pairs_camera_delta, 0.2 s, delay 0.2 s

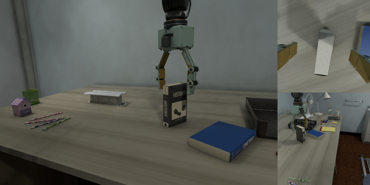R 150 -15 727, 4 98 21, 58 15 -80, 145. Camera 292, -4 -98 -21

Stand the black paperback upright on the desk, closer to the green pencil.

position x=+0 y=+0 z=+0 rotation rx=+0.1 ry=+0.0 rz=+0.0 grip=-40
